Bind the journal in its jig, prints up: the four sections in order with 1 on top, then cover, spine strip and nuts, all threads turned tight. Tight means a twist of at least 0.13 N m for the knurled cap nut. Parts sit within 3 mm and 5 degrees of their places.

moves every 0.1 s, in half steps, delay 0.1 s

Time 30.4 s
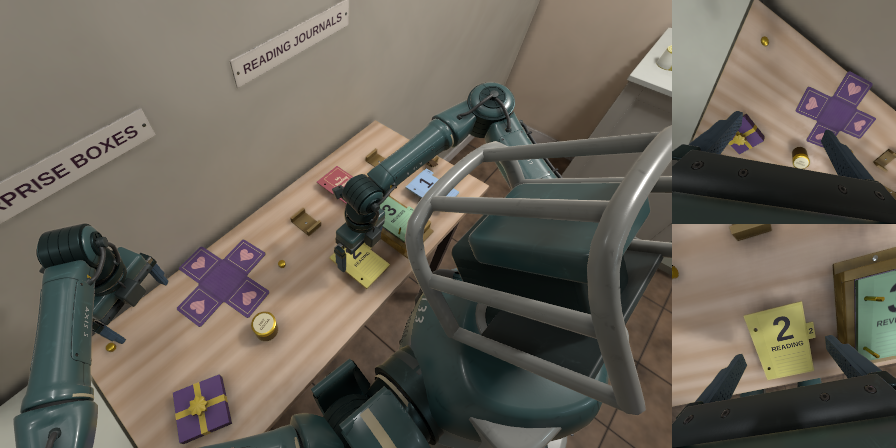C556 R509692364501600500570500572110e571619401 L406663317499600500541500591110e431614247

R500502500
hold
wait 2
R500506500500498500493
R500512500
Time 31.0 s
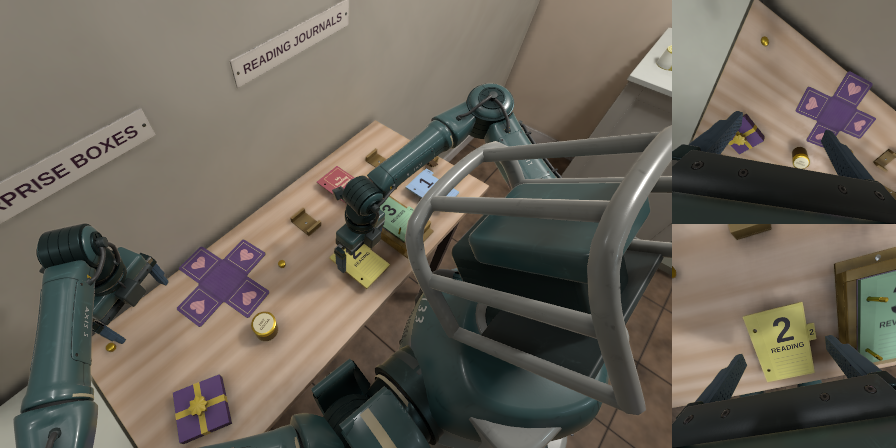C556 R509692364500600500569500572110e571620402 L406663317499600500541500591110e431614247

R500520500
R501524501
R501524501
R500520500
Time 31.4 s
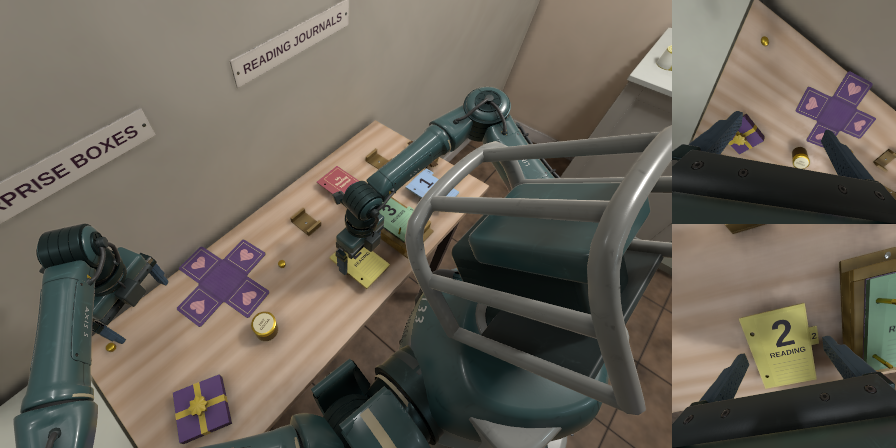C556 R510697364500600500569500572103e571622402 L406663317499600500541500591110e431614247

R499516499
R500512500
hold
R500502500
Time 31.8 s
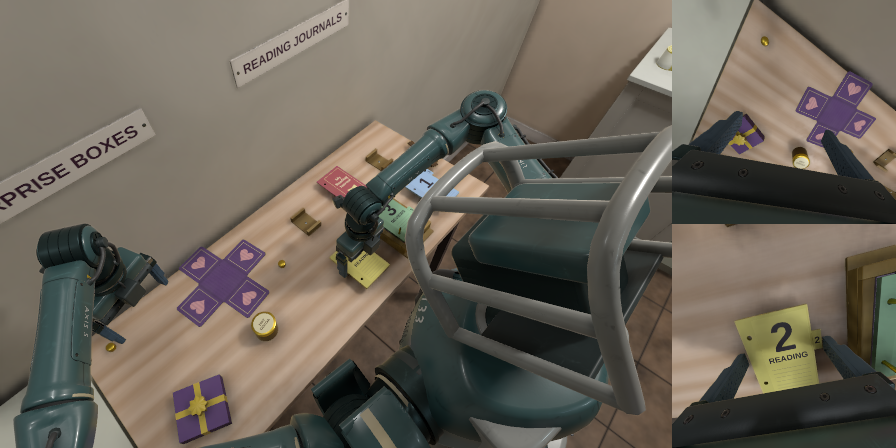C556 R510700364500600500569500572103e570624402 L406663317499600500541500591110e431614247

R500500500500500500492
hold
hold
hold
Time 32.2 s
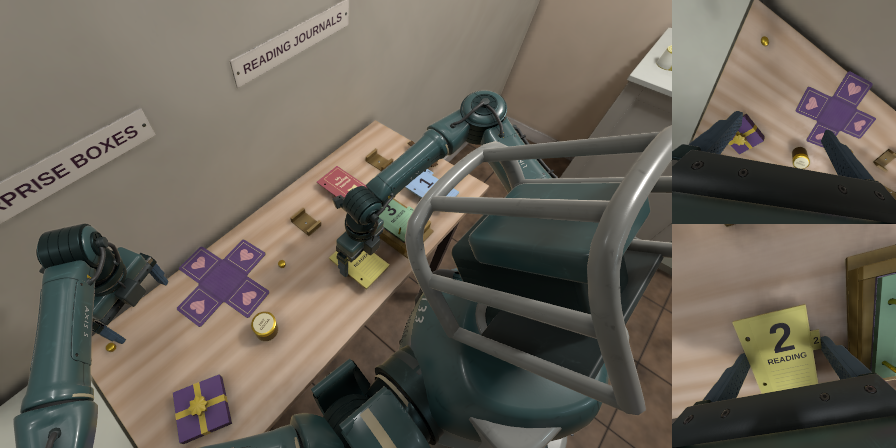C556 R509700364500600500569500572097e570624402 L406663317499600500541500591110e431614247

R500500500500500500497
R500492500
R500480500
R500460500
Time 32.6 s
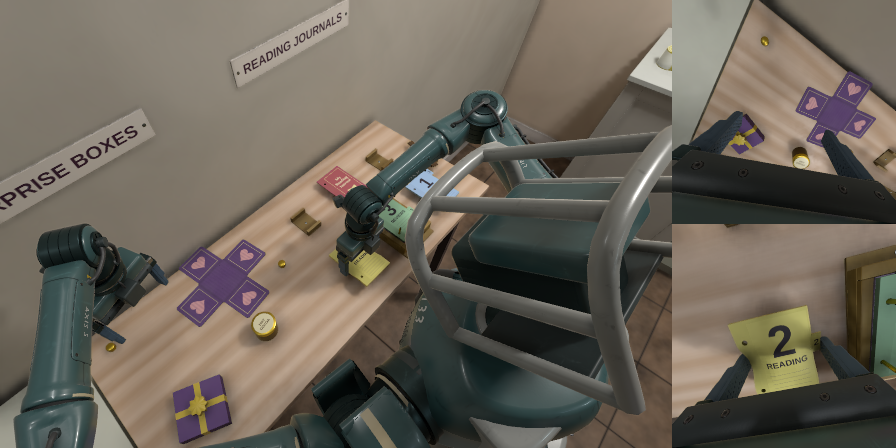C556 R510699364500600500569500572094e570624402 L406663317499600500541500591110e431614247

R500458500
hold
hold
R499500501
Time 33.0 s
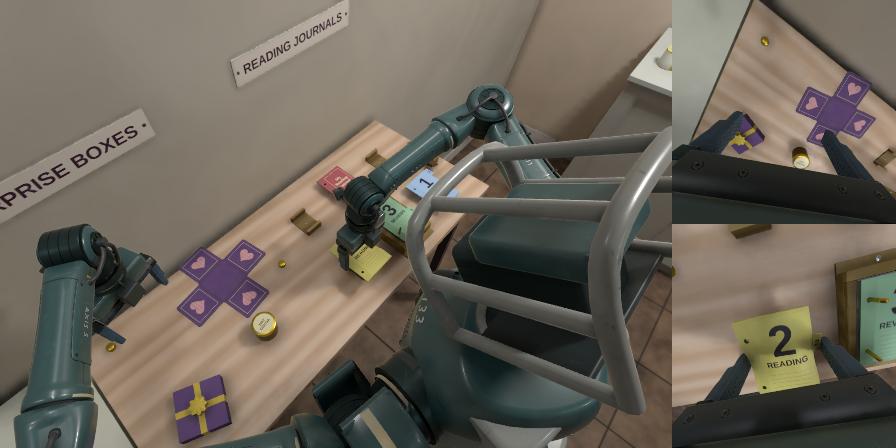C556 R510693364500600500569500573094e572621402 L406663317499600500541500591110e431614247

hold
R500500500
R500500500
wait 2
R500492500501500501500
R501482501
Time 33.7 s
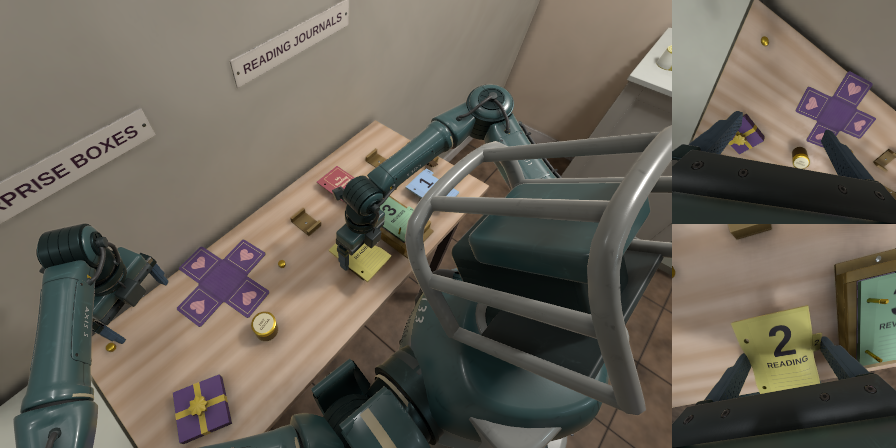C556 R510693364500600500569500573094e572621402 L406663317499600500541500591110e431614247

R507470510
R517464520
R534472539
R549486556
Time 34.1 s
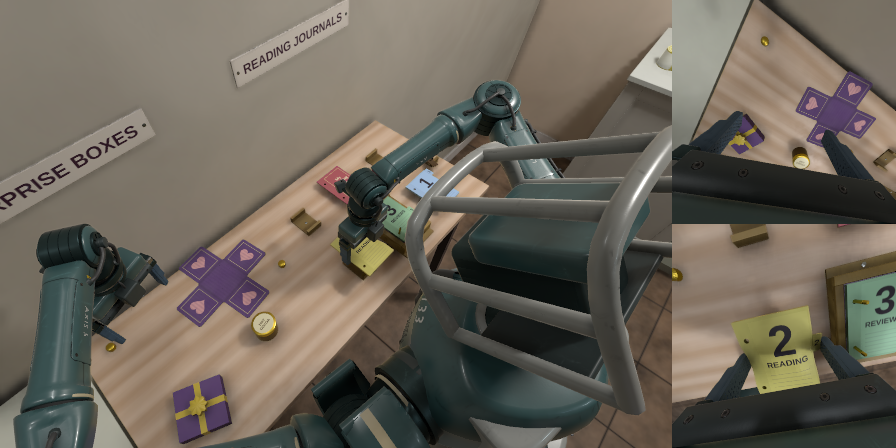C556 R511687366500600500569500572094e575618402 L406663317499600500541500591110e431614247

R560498570
R566500576
R566502576e586508504
R561502572500500497500e579506499
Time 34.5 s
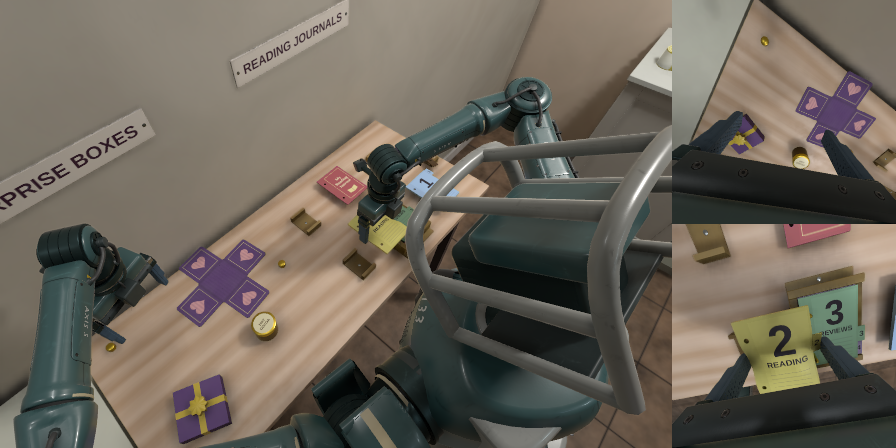C556 R523685380499600500569500573094e593619405 L406663317499600500541500591110e431614247

R549504556e559506497
R536510541
R519514524
R509516511
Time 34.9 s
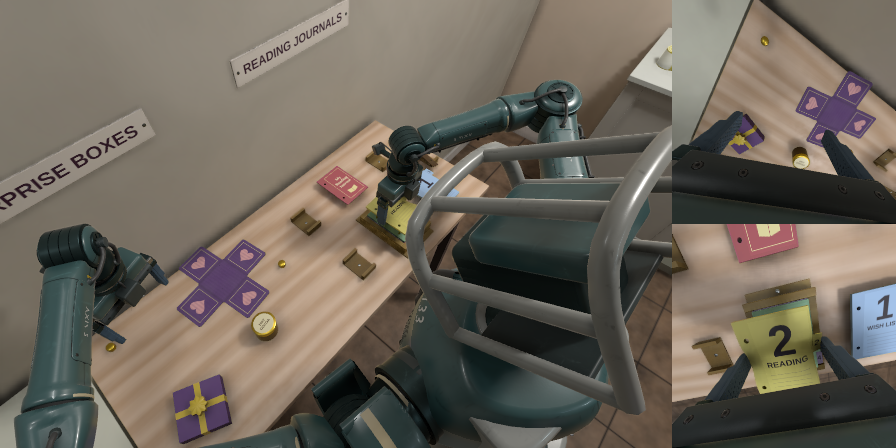C556 R533687392500600500569500573094e606621405 L406663317499600500541500591110e431614247

R503512503
R500506500
hold
hold
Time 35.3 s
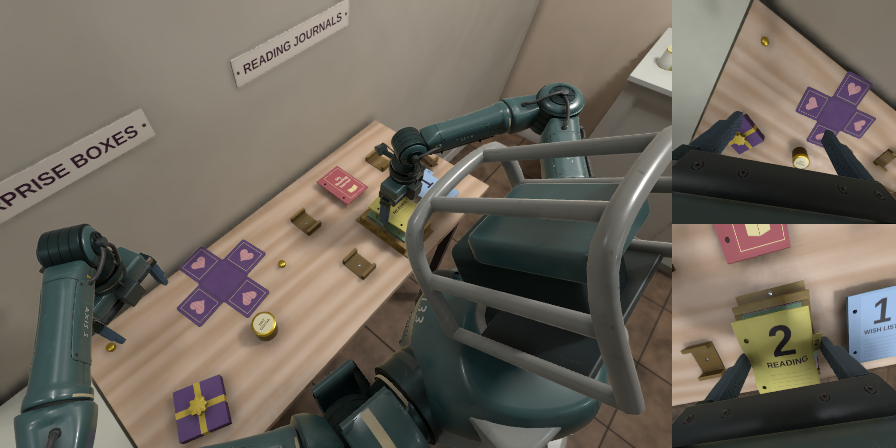C556 R535689394500600500569500573094e607622405 L406663317499600500541500591110e431614247

hold
R500504500500502500500
R500508500
R500510500
R500512500
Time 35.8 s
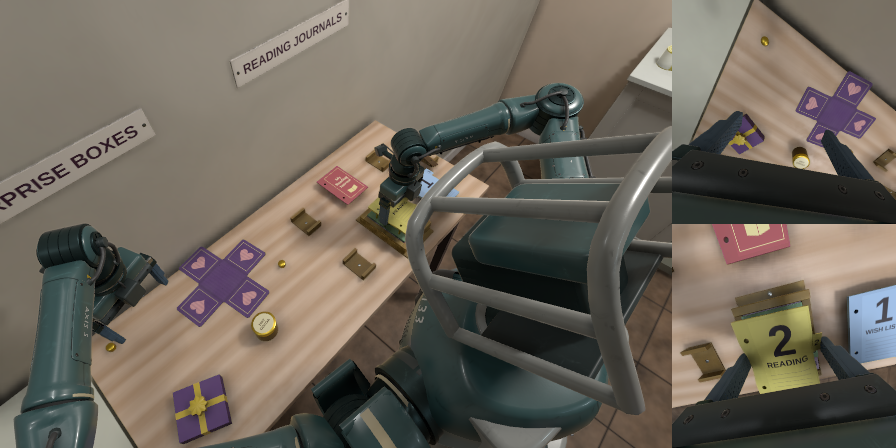C556 R534690394500600500569500572094e607623405 L406663317499600500541500591110e431614247

R500516500
R500518500
R500516500
R500514500
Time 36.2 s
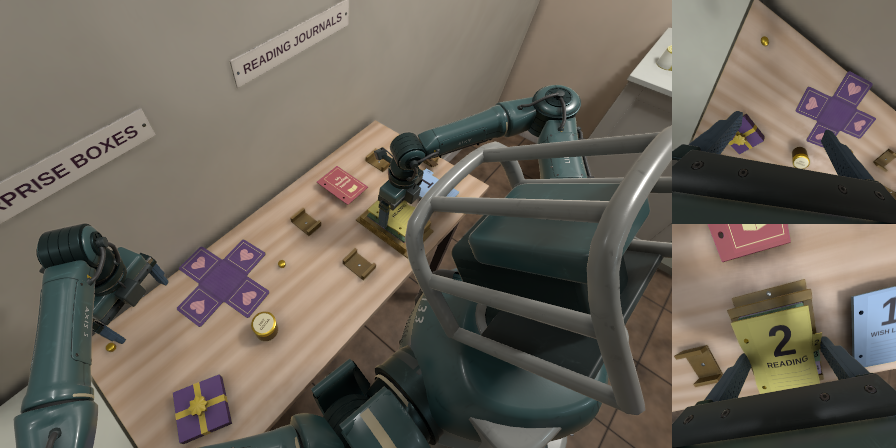C556 R534693394500600500569500572094e607624406 L406663317499600500541500591110e431614247

hold
hold
R500500500
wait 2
R500500500500500500508
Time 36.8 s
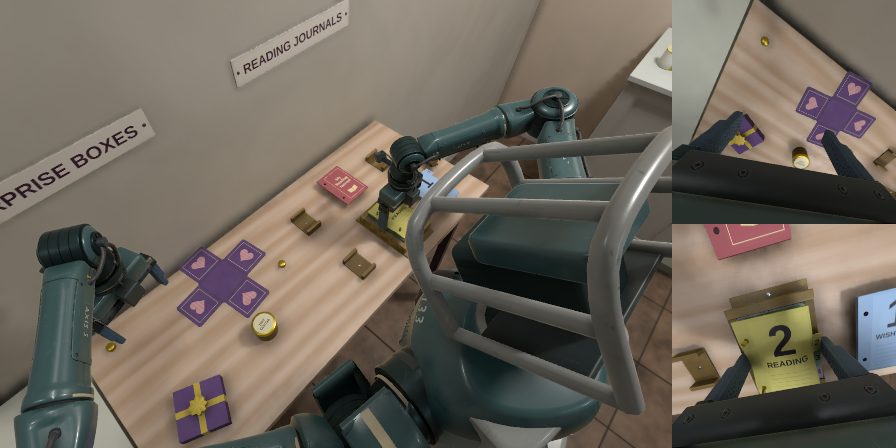C556 R534695394500600500569500572094e607625406 L406663317499600500541500591110e431614247

hold
hold
hold
R500496500
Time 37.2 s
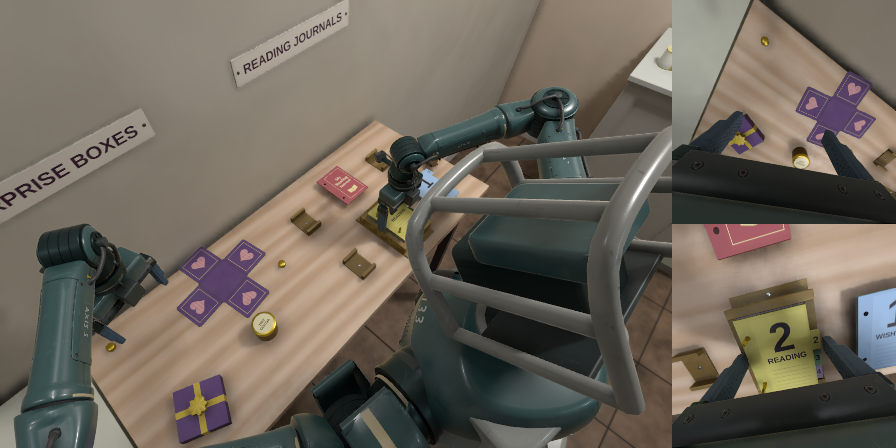C556 R535695394500600500569500572102e607625406 L406663317499600500541500591110e431614247

R500486500
R501472501
R503458503
R511456511500500500496
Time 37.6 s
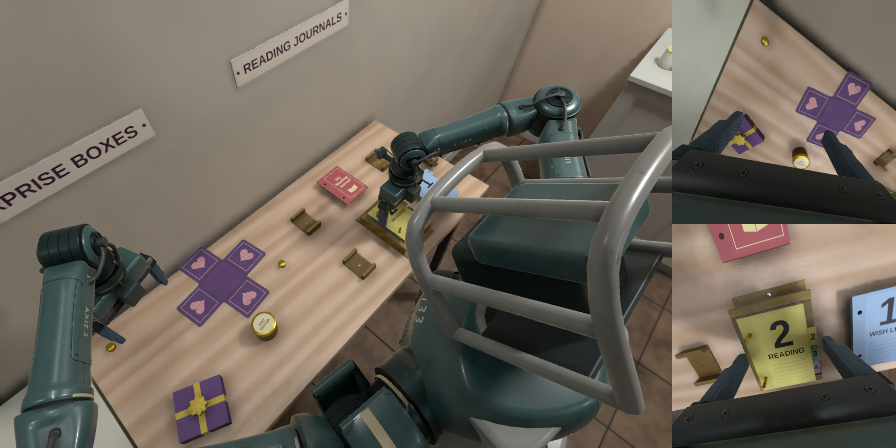C556 R535691394500600500569500572102e607624405 L406663317499600500541500591110e431614247

R526466522
R543482536
R558494552
R568502562e569512481
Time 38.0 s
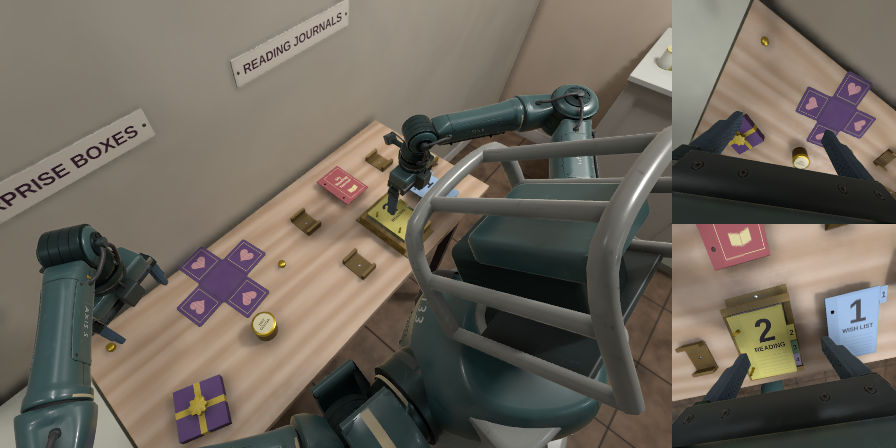C556 R541685399500600500569500572098e614623404 L406663317499600500541500591110e431614247

R575504566e568512477
R573506563e563514475
R564508555
R550514543
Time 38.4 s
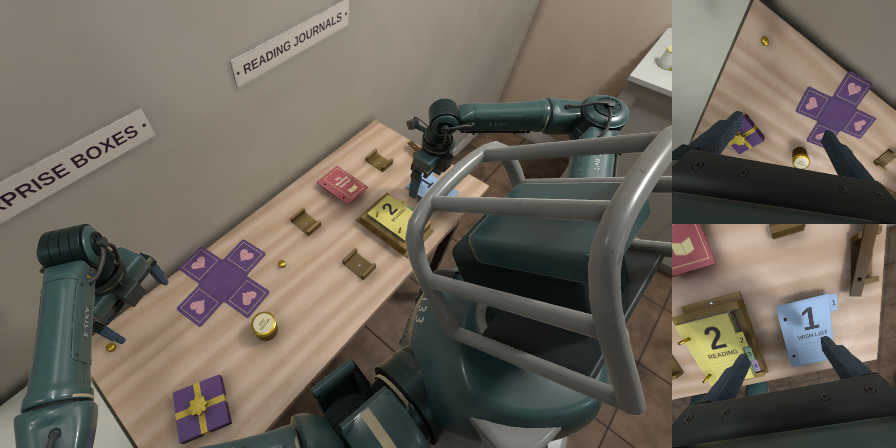C556 R556686413499600500569500572098e628626399 L406663317499600500541500591110e431614247

R533526529
R517530517
R507526507
R501518501
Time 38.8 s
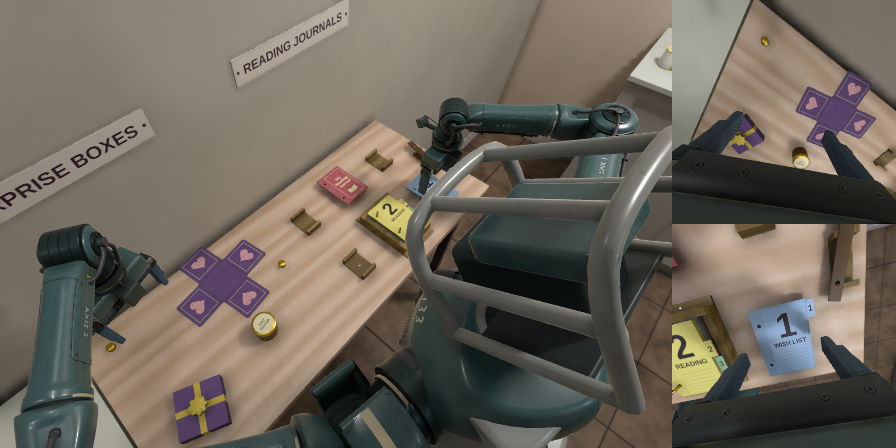C556 R562691418500600500569500572098e634629397 L406663317499600500541500591110e431614247

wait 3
R500500500
hold
hold
R500506500500500500493
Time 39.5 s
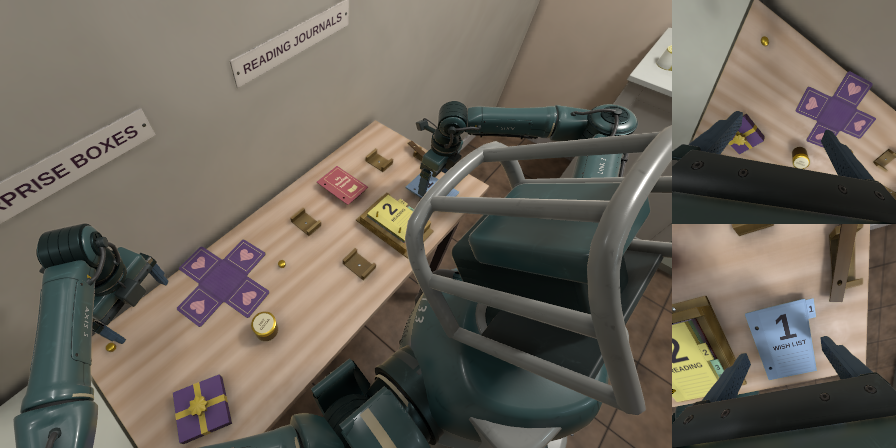C556 R562692418500600501569500572098e634629397 L406663317499600500541500591110e431614247

R500512500
R499522501
R499528501
R500526500
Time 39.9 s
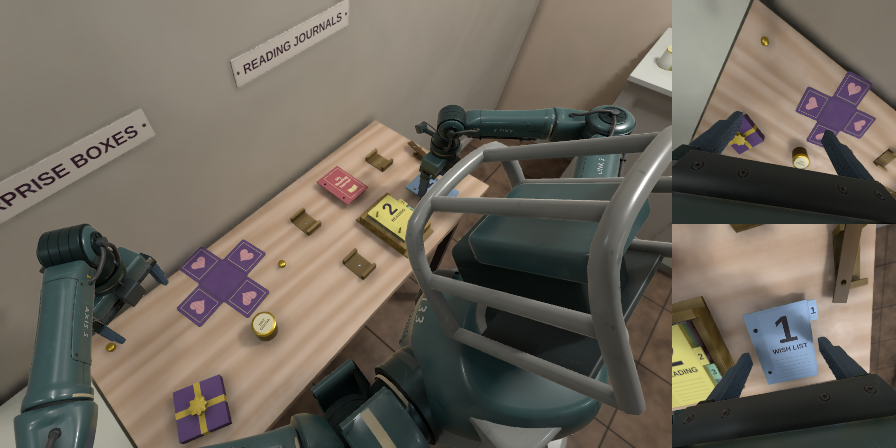C556 R562696419500600501569500572091e634630397 L406663317499600500541500591110e431614247

R499520499
R500514500
R500510500500498500492
R500506500
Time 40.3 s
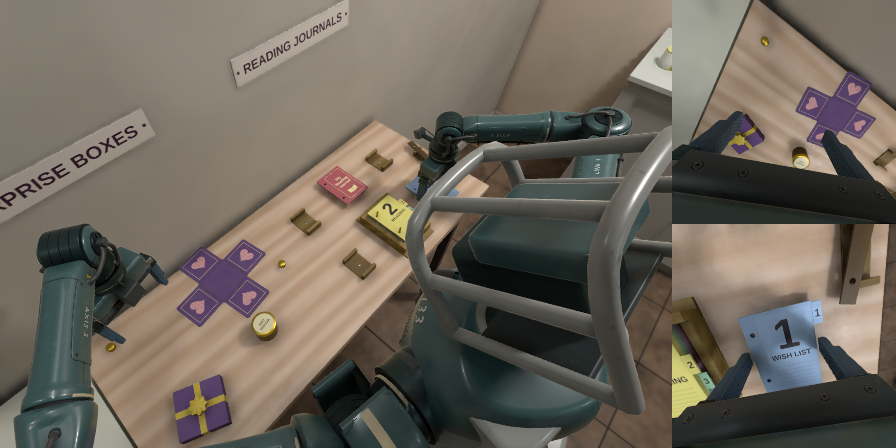C556 R562700419500600501569500572091e633631398 L406663317499600500541500591110e431614247

R500504500
hold
hold
R500492500
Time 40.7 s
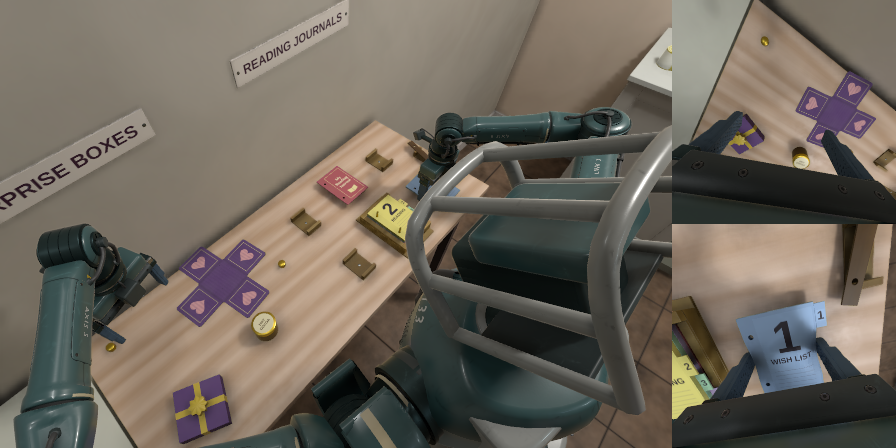C556 R562700419500600500569500573084e633632398 L406663317499600500541500591110e431614247

R500480500
R499458499
R496442496
R484440487e493478501
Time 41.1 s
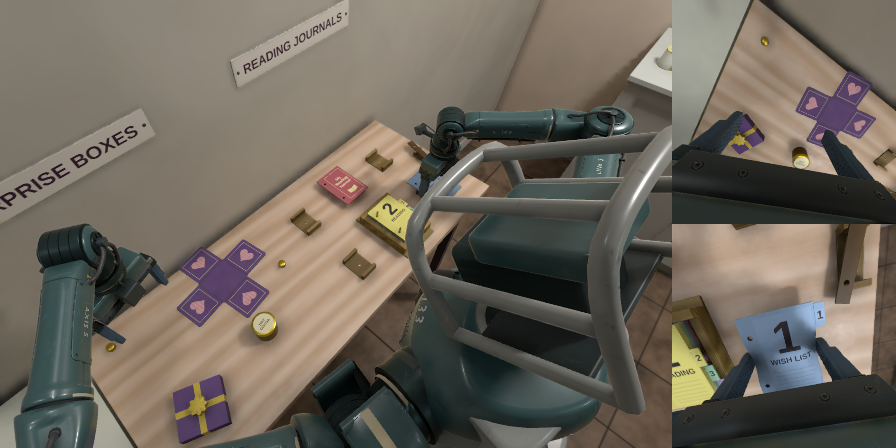C556 R562694418500600501569500573084e633631397 L406663317499600500541500591110e431614247

R472450475e483472506
R453468457
R439488442
R427498434
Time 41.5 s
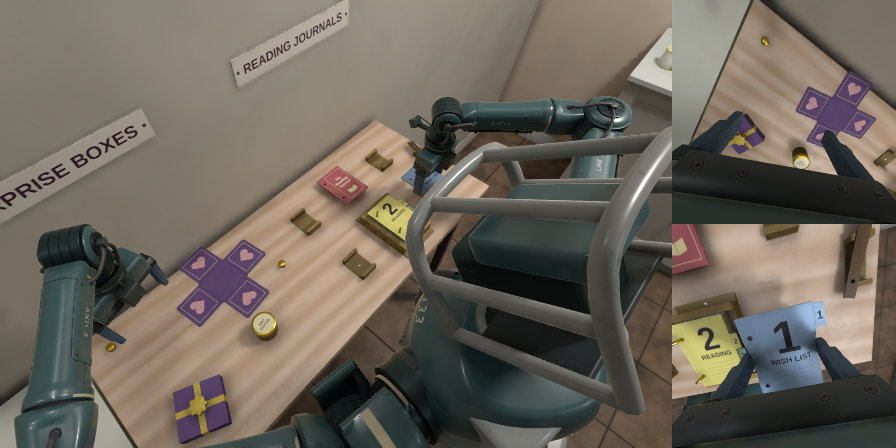C556 R555685412500600501569500573084e630626399 L406663317499600500541500591110e431614247

R425502431
R429502433
R439504442
R453508457e448488510
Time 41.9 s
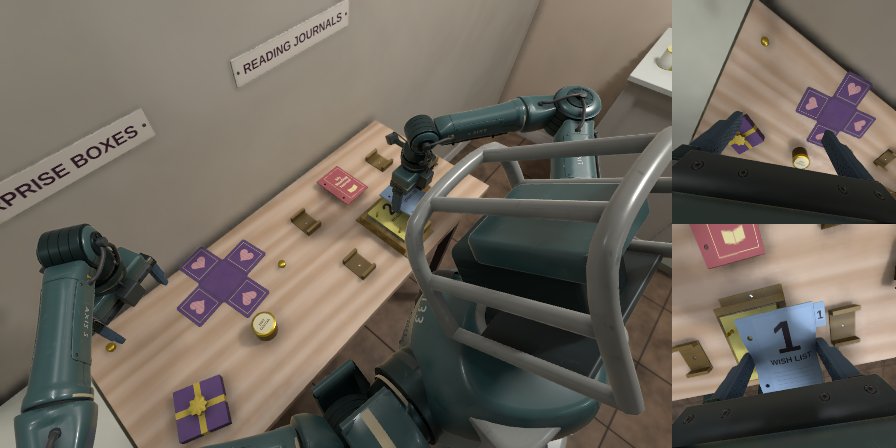C556 R540686397500600500569499573084e615623404 L406663317499600500541500591110e431614247

R467514471
R483516486
R494518494
hold
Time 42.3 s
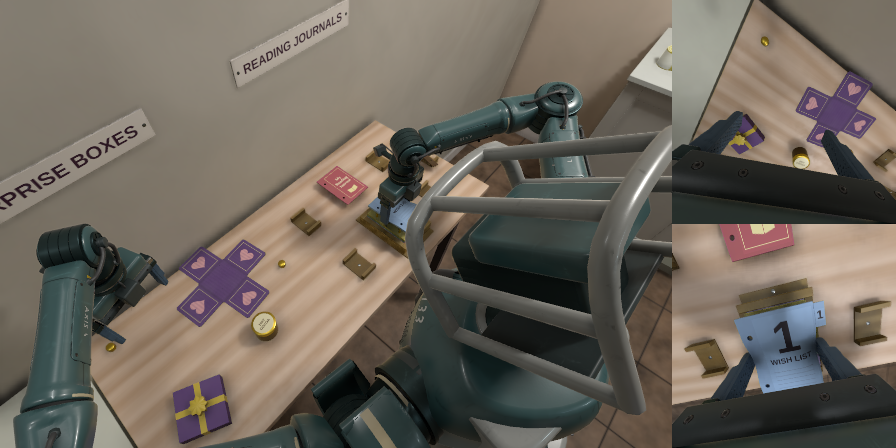C556 R534689392500600500569499573084e606622405 L406663317499600500541500591110e431614247

R500504500
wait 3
R503502500500502500500
R503506500
R501510501
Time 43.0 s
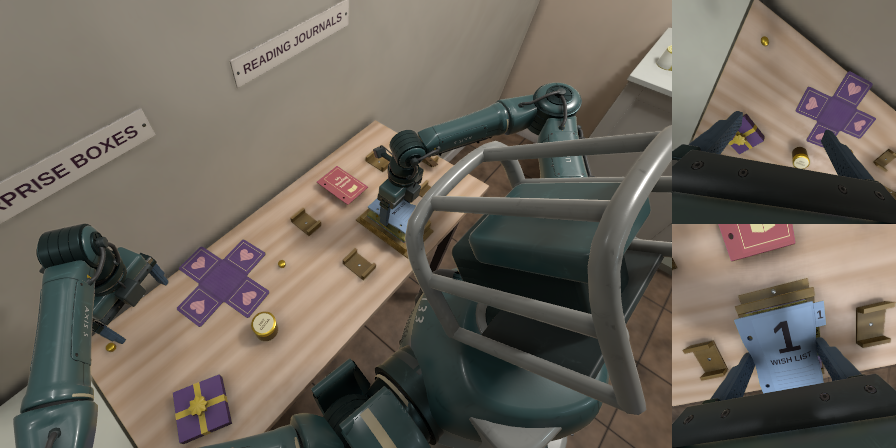C556 R534690392500600500569500572084e606623405 L406663317499600500541500591110e431614247

R500510500
hold
R500502497
R500502500
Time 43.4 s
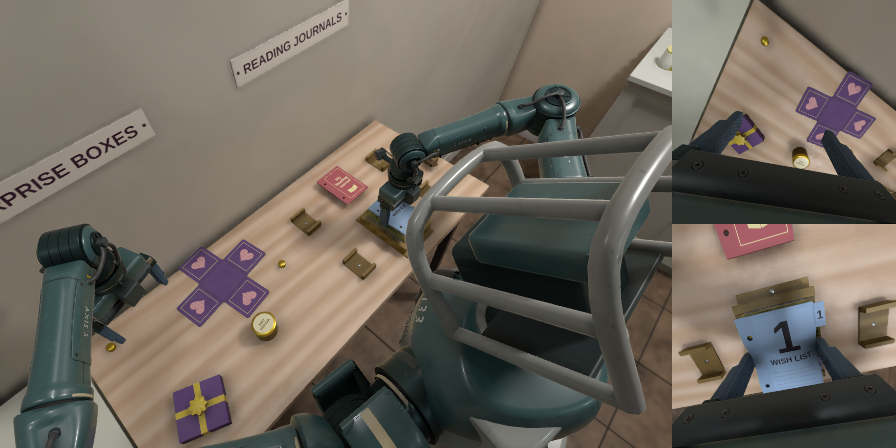C556 R534691392500600500569500572084e606623406 L406663317499600500541500591110e431614247

R500502503
hold
R500502500
R500504500
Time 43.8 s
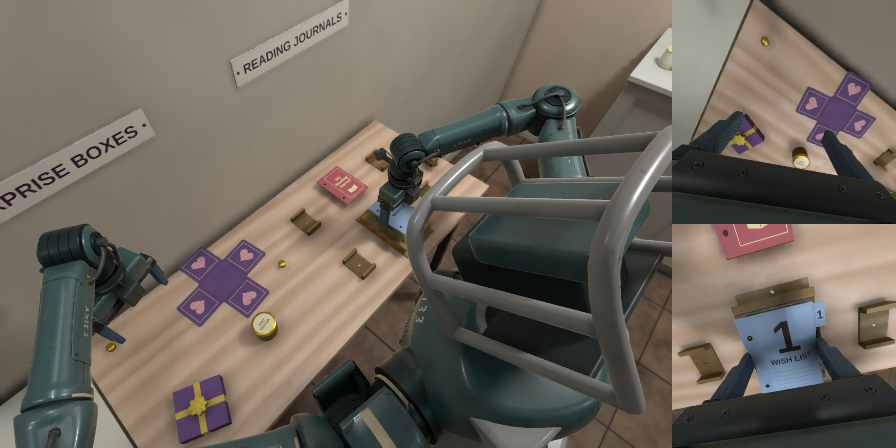C556 R534692392500600500569500572084e606624406 L406663317499600500541500591110e431614247

R500506500
R500508500
R500506500
R500504500
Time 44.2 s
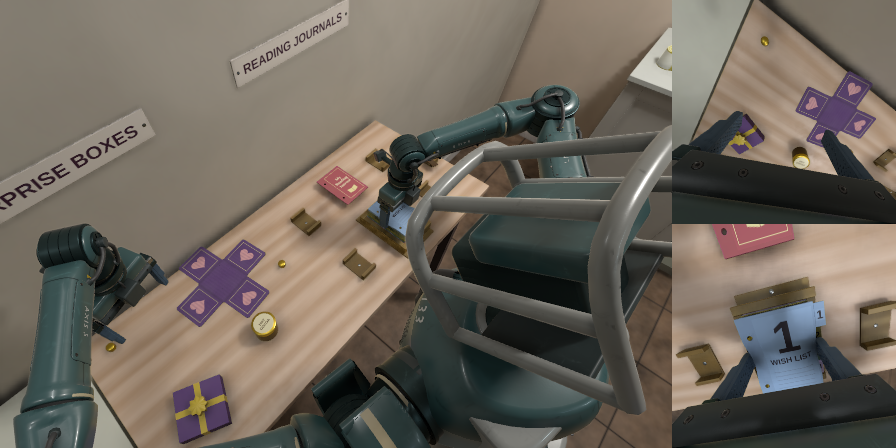C556 R534693392500600500569500572084e606624406 L406663317499600500541500591110e431614247

hold
hold
hold
R500500500500500500508
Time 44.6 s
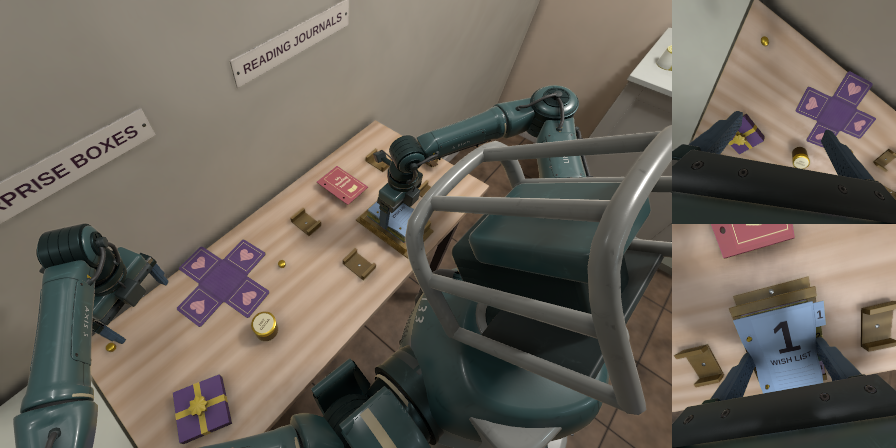C556 R534693392500600500569500572084e606624406 L406663317499600500541500591110e431614247

hold
hold
hold
R500496500
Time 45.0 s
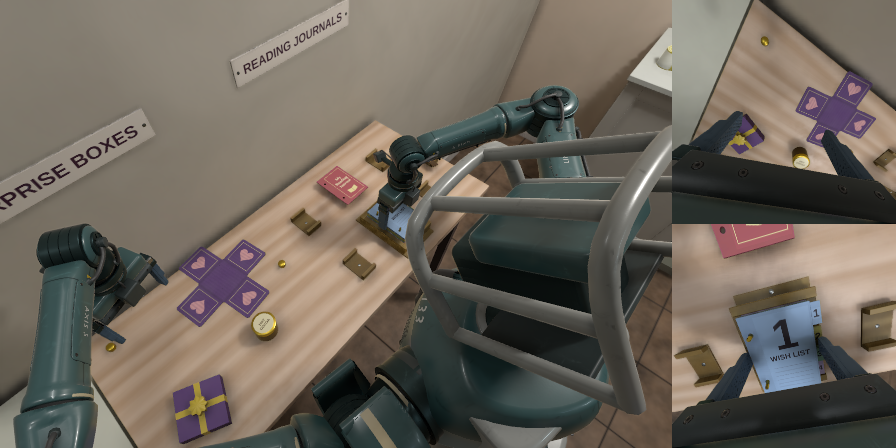C556 R534693392500600500569500572092e606624406 L406663317499600500541500591110e431614247

R500486500
R499474501
R496460504
R485460516500500500507
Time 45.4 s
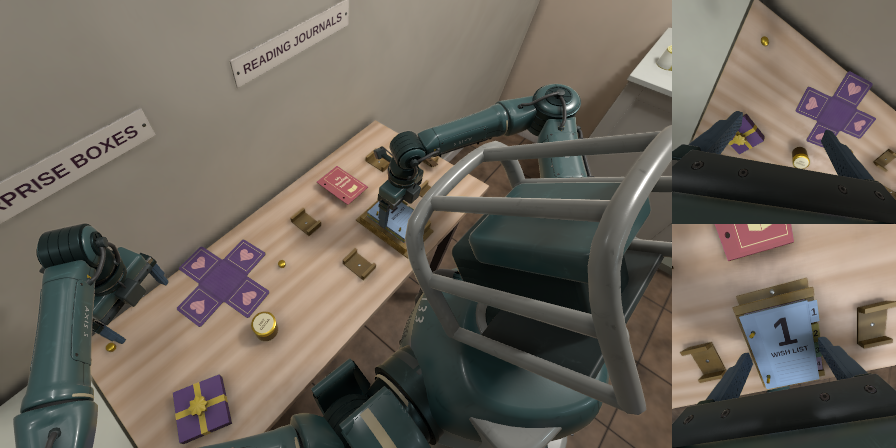C556 R534690392500600500569500572092e606623406 L406663317499600500541500591110e431614247

R469472529
R455490543e459490502
R441498554
R431502564
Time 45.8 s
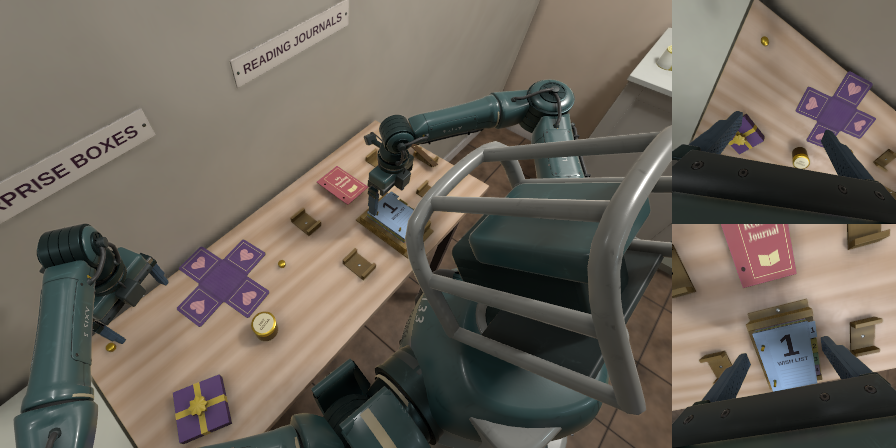C556 R527685399500600500569500572099e602621406 L406663317499600500541500591110e431614247

R427504568
R427506568
R427504568
R433506563
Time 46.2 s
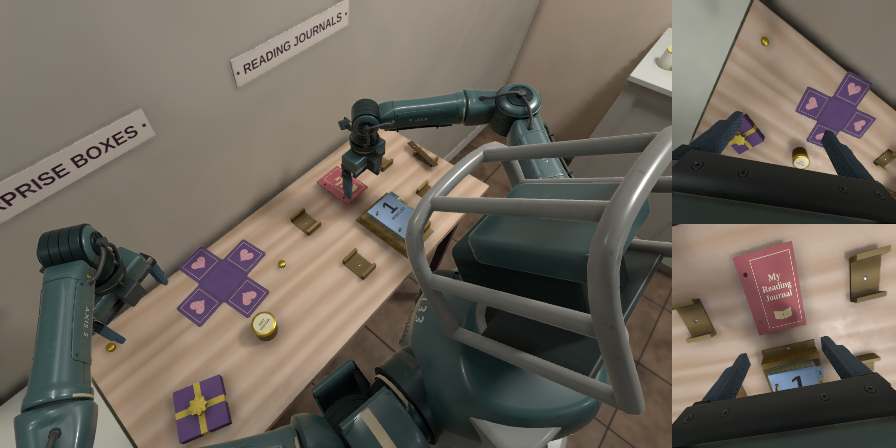C556 R511685414500600500569500572099e587623406 L406663317499600500541500591110e431614247

R444510554
R459518539
R473530524
R487532513
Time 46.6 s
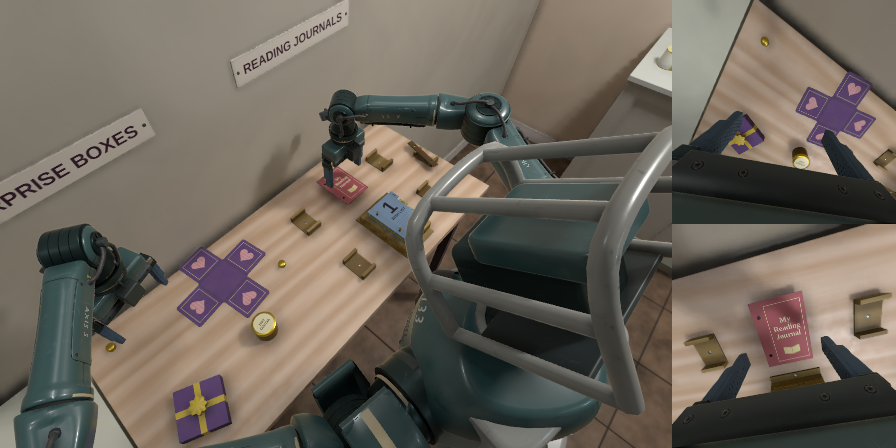C556 R501688424500600500569500572099e573626403 L406663317499600500541500591110e431614247

R496528504
R499518501
hold
hold
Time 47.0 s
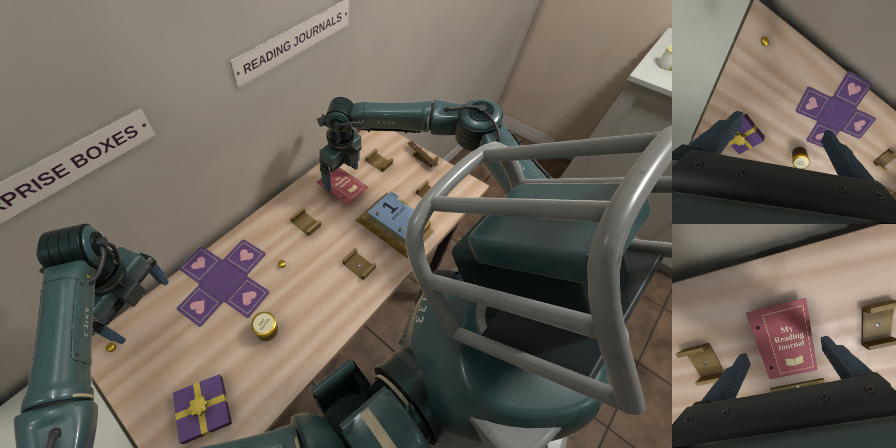C556 R500693425500600500569500572099e571629403 L406663317499600500541500591110e431614247

hold
hold
R500500500
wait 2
R501506501500500500496
R501512501
R501518501500500500497
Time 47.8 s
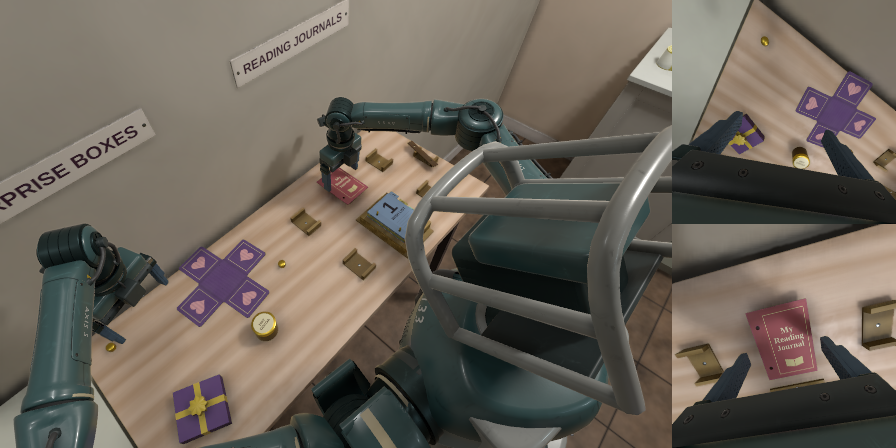C556 R500693425500600500569500572095e571630403 L406663317499600500541500591110e431614247

R500520503
R499522501
R499520501
R500516500
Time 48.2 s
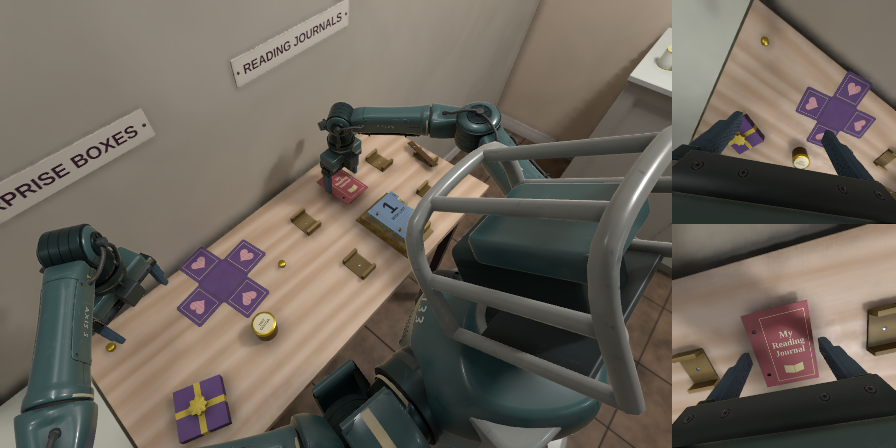C556 R500698425500600500569500572092e570632403 L406663317499600500541500591110e431614247

R500510500
R500506500
hold
hold
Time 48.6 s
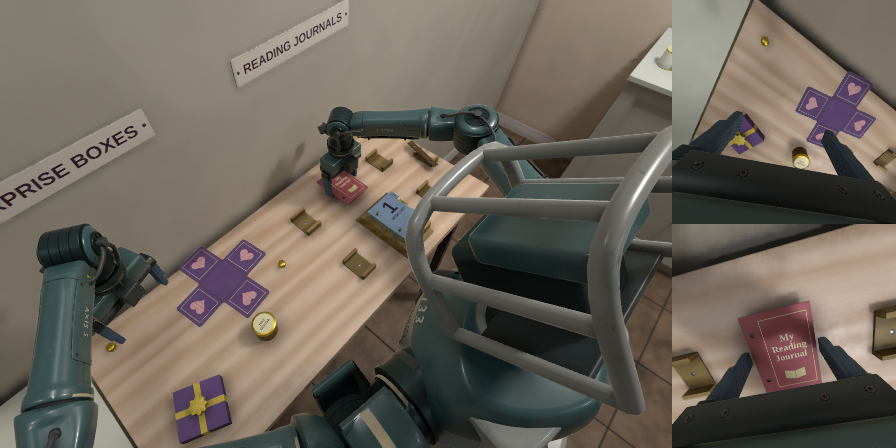C556 R500700425500600500569500572092e570633403 L406663317499600500541500591110e431614247

R500500500500500500496
hold
R500500500500500500496
hold
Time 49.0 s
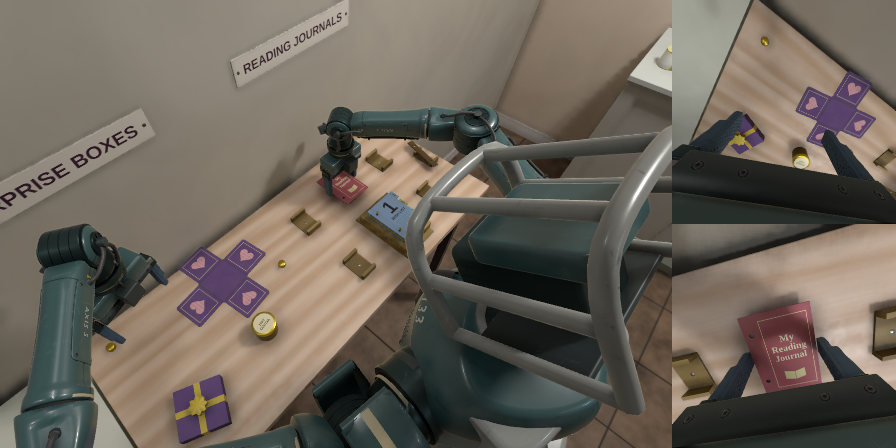C556 R500700426500600500569500572088e570633403 L406663317499600500541500591110e431614247

R500500500500500500496
hold
R500498500
R500490500e499486499
R500476500
R501452499
